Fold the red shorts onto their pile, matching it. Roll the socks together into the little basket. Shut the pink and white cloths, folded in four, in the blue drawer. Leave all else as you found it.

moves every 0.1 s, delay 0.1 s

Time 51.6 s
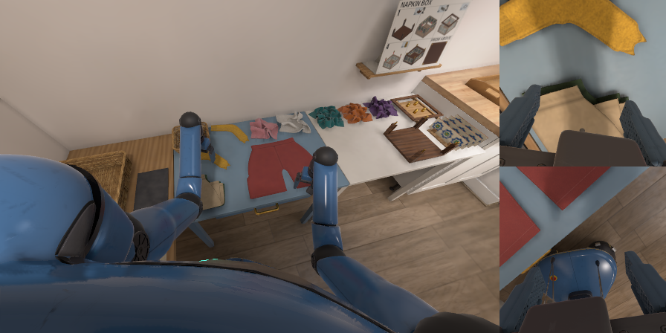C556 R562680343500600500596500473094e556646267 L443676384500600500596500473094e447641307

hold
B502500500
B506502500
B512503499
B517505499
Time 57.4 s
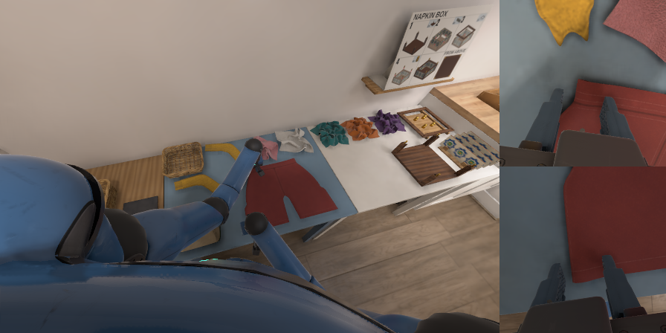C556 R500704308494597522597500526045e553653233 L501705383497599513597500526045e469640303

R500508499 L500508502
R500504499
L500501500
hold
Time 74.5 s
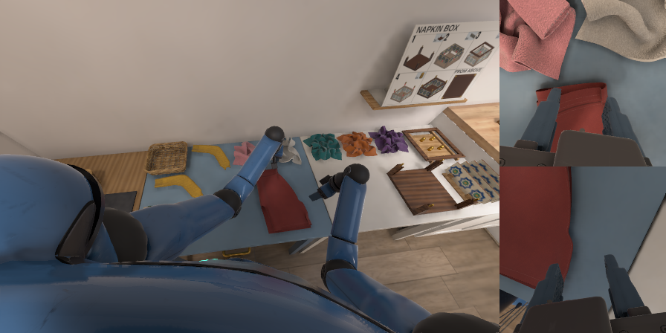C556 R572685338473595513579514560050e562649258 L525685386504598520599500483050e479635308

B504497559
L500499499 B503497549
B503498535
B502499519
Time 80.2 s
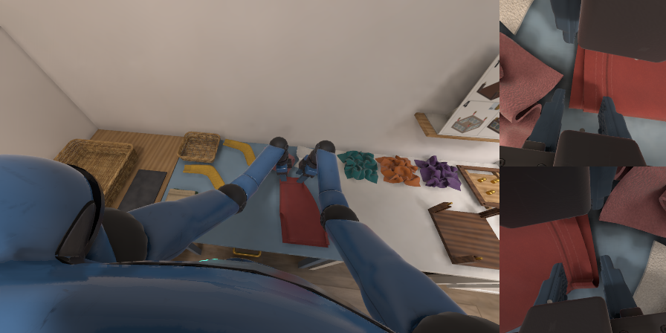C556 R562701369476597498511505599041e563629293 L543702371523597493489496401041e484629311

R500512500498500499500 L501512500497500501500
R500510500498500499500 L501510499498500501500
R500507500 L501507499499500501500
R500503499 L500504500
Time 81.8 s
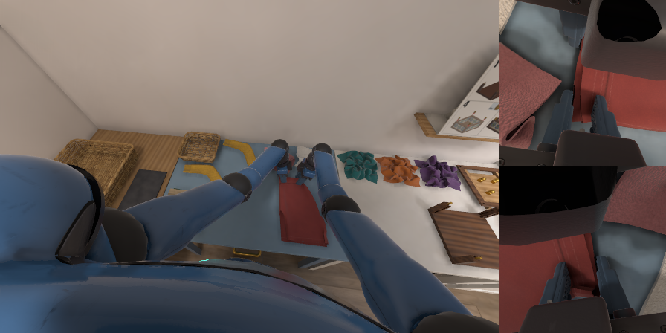C556 R562707369477597494511508599033e564625298 L544707372522597489489491401024e488624317

hold
hold
L500502500500500501492
R500501500
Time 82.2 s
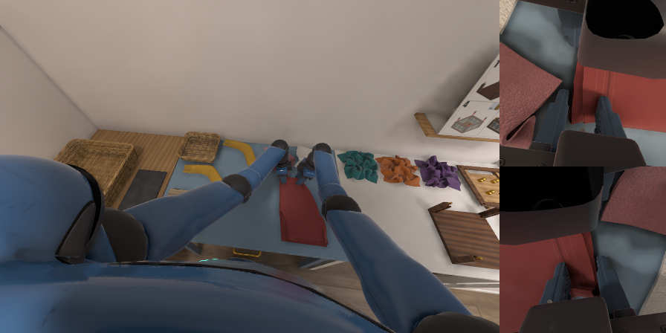C556 R562707369477597494511509599028e564624298 L544707371522597489489492401033e488625316

hold
hold
L499502500500500500497
R500502500500500500493 L499502500500500500490
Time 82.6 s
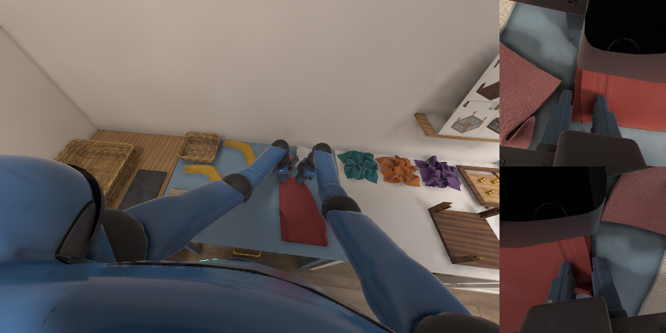C556 R562707369477597494511508599023e564625298 L544707372521597489490491401026e488624316

hold
R500502500500500500493
hold
hold
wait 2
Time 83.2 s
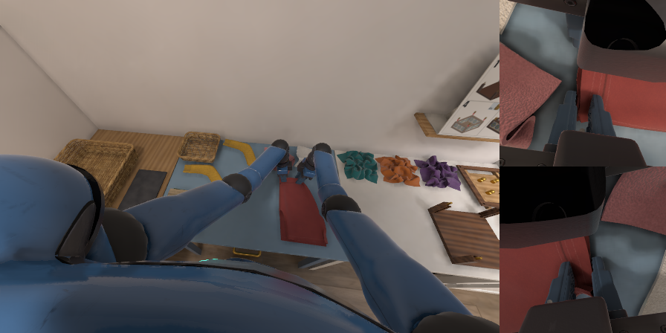C556 R562707369477597494511509599023e564625298 L544707372521597489490491401017e488624316

hold
hold
hold
R500502500500500500491 L499503500500500500491
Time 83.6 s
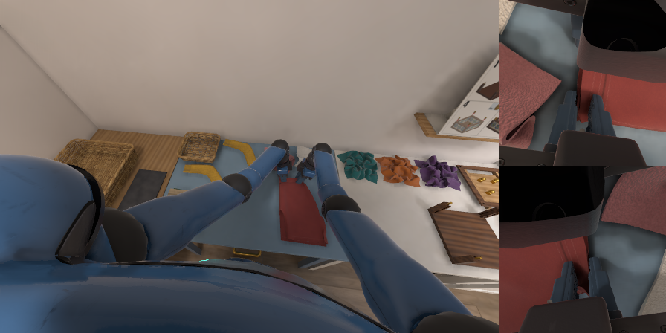C556 R562707369477597494511508599017e564625298 L544707372521597489490491401017e488624316

hold
R500503499
L499503499500500500494
hold
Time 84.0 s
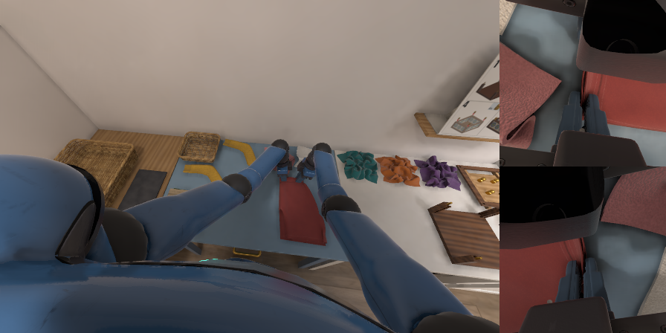C556 R562706369477597495511508599008e564625298 L545706372522597489490492401008e488624316

hold
L499504500500501501495
L499503499500501501495
L499503499500500500495
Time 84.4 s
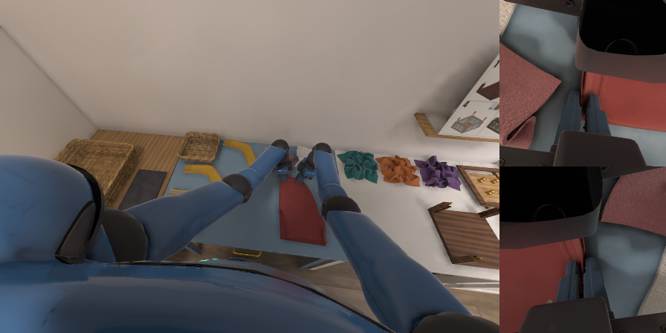C556 R562706369477597495511508599008e564625298 L545706372522597489489492401010e488624316

L499504499499500500495
L498505500
L498504500500500501500
hold
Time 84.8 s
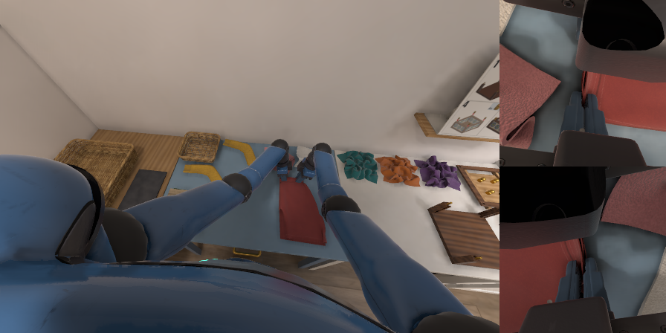C556 R562706370477597495511508599008e564625298 L545706372522597489489491401005e488624317

hold
hold
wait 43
R500498498501500500500 L498499499501500501500
R500492497503500500500 L498493498503500501500
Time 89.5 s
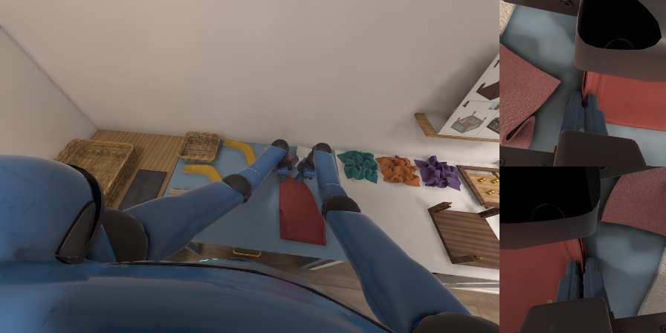C556 R562706369477597495511508599008e564625298 L544706371522597489489492401005e488625316

R500487496504500499495 L499487497505500500490
R500481496505500499500 L499482496506500499500
R499478495506500500500 L498479495506500499500
R499478495507500500500 L498478495506500500500
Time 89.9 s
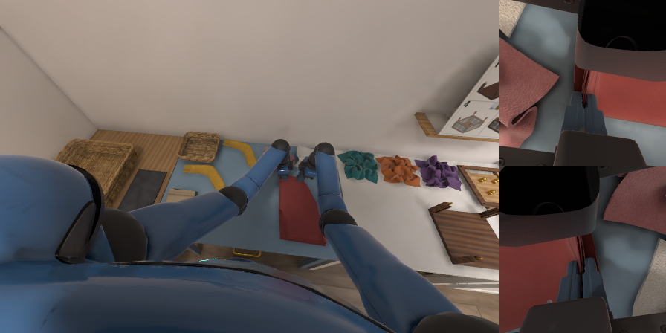C556 R562700367478597501511501599007e562632289 L544700370523597497489499401004e484632309

R500479496506500499500 L499478496506500500500
R500481496505500499500 L500480496506500500500
R500485497504500500500 L500485497505500500500
R500488498503500500500 L499489498503500499500
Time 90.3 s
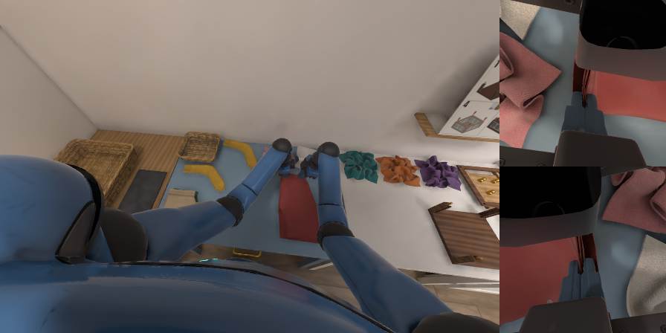C556 R562691366479597510511492599004e561638281 L544691368523597506489508401004e481637302

R500493499502500500500 L500493499
hold
L500500500
hold
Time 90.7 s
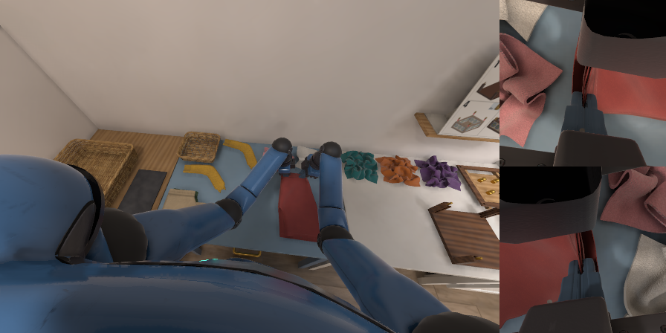C556 R562688365478597513511490599004e561639279 L544688367524597507489510401004e480638301

hold
R499492497502500499500 L499492497503500500500
R499484495505500499500 L498484495505500500500
R498478492507500499500 L498478493507500500500
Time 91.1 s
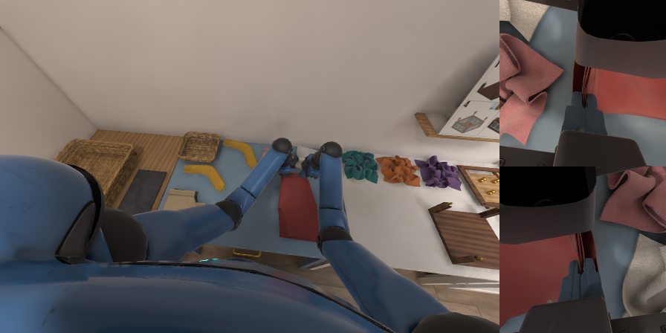C556 R561686364479597515511487599004e561640278 L543686366524597510489513401004e480639299

R498474491508500499500 L498474491508500500500
R498471490508500499500 L498471490509500499500
R498469490509500499500 L498469490509500499500
R498468490510500499500 L497468490509500499500
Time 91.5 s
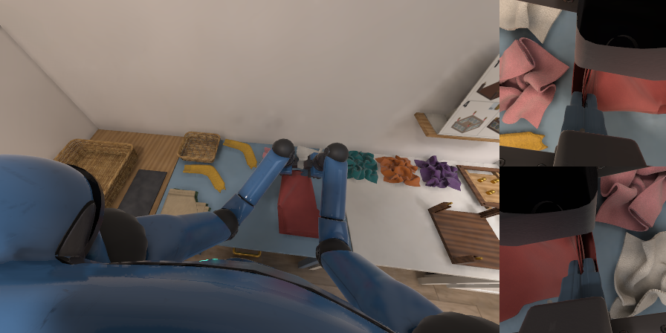C556 R561674361481594527511475596004e560644271 L543674363525594522489525404004e477642294

R497467489510500499500 L497467489510500499500
R497468489510500499500 L497468488510500499500
R497468489510499499500 L497468489510500499500
R496468488510499499500 L496469488510500500500
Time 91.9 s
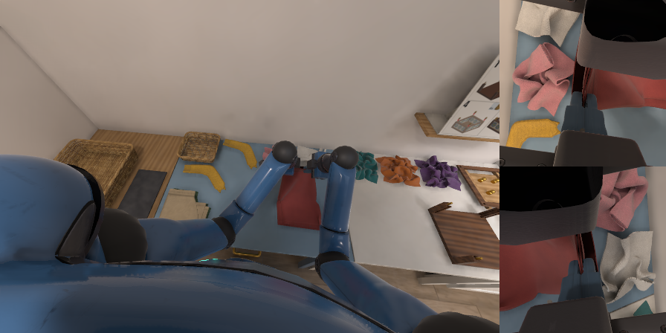C556 R559660356482589541510460591004e558647264 L541660358527589536490539409004e475645288

R495469487510500499500 L495469488511500500500
R494468487511500499500 L494468487511500499500
R493467486511500499500 L493467485511500499500
R493467486511500499500 L493467486511499499500
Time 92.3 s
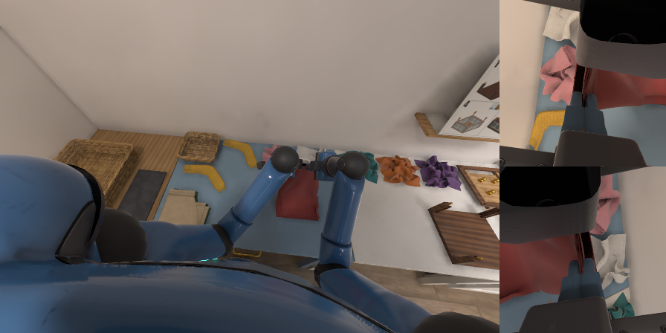C556 R557646350484582555509446584004e557649258 L539646352528582550490554416004e474647283

R494470487510500499500 L494470487510499499500
R495476489509500499500 L495476489509500499500
R496482492507500500500 L496482492507500500500
R498490496 L498490496
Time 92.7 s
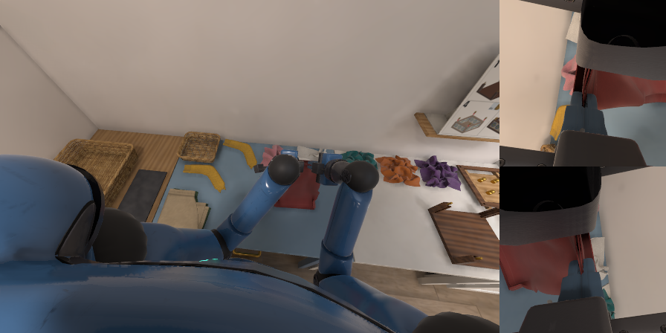C556 R554634345485574566508434575004e556650254 L536634347529573561492566425004e474648280

L499497499501500500500
L500500501
hold
R500499500
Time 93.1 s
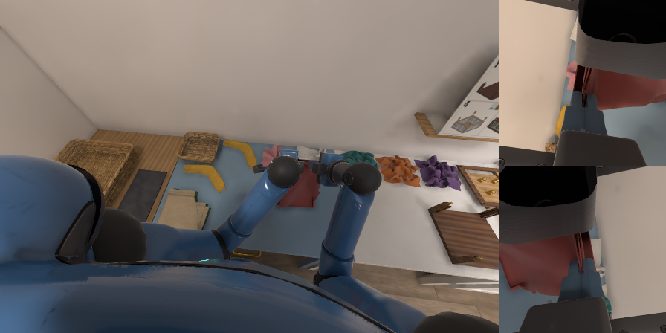C556 R554632344484573567508433574004e556650253 L536632346529573562492567426004e474648279

R500495499e500496500 L500496499e499497500
R500488499e500489499 L500489499e499489500
R500481500e500482500 L500481500e500482500
R500476500e500479502 L499475500e502479501
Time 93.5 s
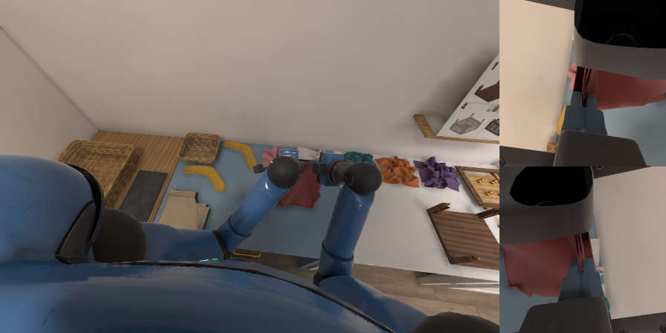C556 R554632344485573567508433574004e556651253 L536632346529572562492567426004e474649279

R500474500e500478504 L499474500e503478502
R500476500e500479502 L500476500e501479501
R500479500e500480500 L500479500e500480500
R500482499e499481497 L500482499e498481498
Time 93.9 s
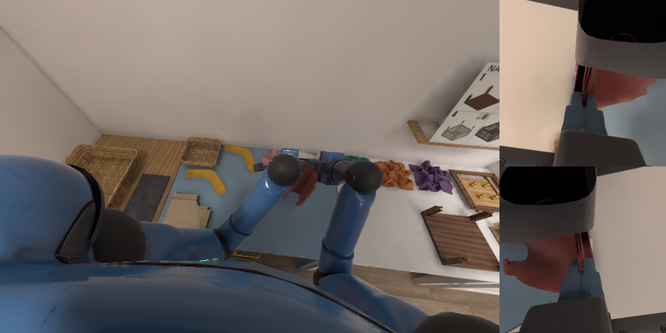C556 R554630344485573567508433574004e556651255 L536630347529573562492567426004e475648280

R500488499e499483493 L500488499e495484496
hold
hold
R500499500
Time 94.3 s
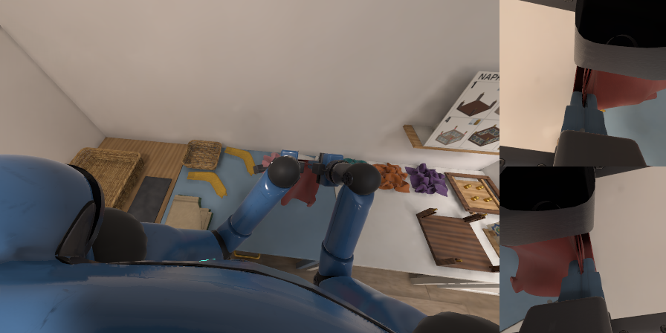C556 R554633344485573567508433574004e556650253 L536633346529573562492567426004e474648279

hold
hold
hold
B499502506
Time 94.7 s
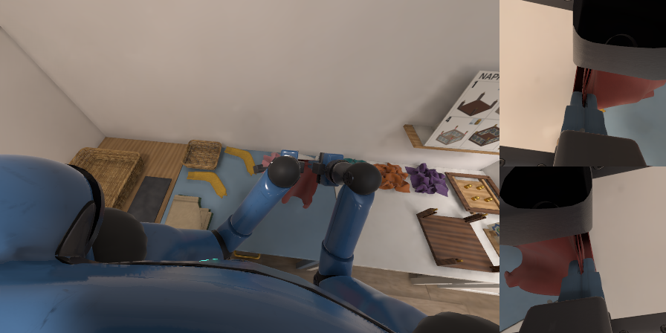C556 R554632344485573567508433574004e556650253 L536632346529573562492567426004e474648279

B498507517
B495513529
B493518541
B491522552
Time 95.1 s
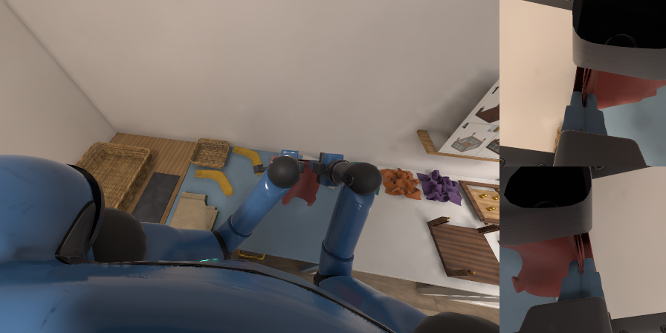C556 R554632344484572567509433574004e556650253 L536632346529573562491567426004e474648279

B490525561
R498499499501500499500 B488528569
L499499499 B488530573
B487530574
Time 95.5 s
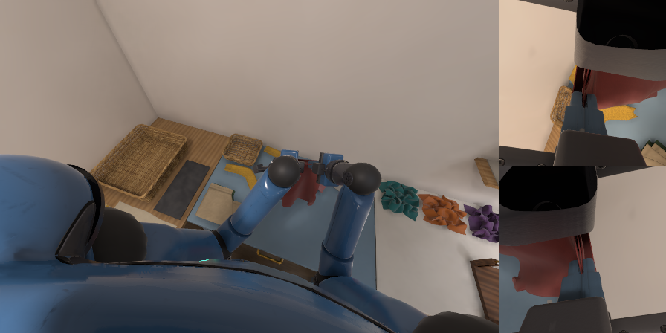C556 R554632344485572567508433574004e558650251 L536632346529573562492567426004e477648279

B487530573
B488529570
B490526564
B491523556
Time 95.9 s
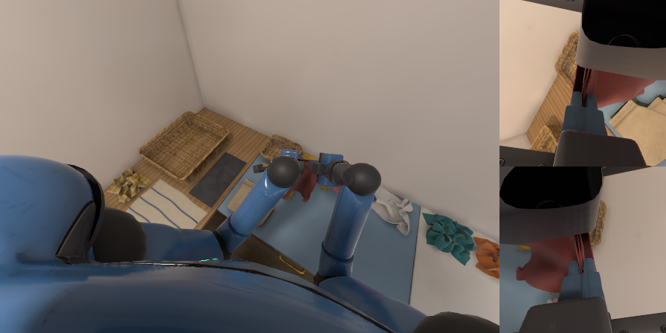C556 R554632344485572568508433574004e559650251 L536632346530572562492567426004e477648279

B493519545
B495514534
B497508521
hold
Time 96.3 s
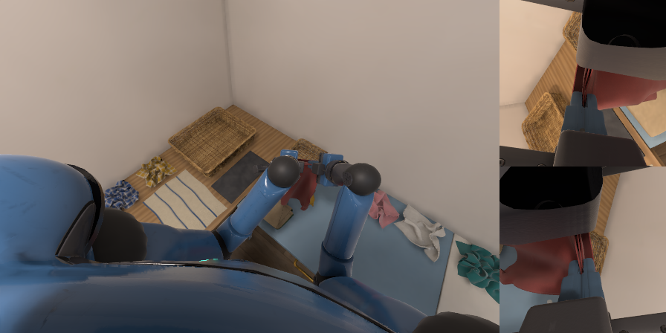C556 R554632344485572568508433574004e558650252 L536632346530572562492567426004e476648279

hold
hold
hold
hold
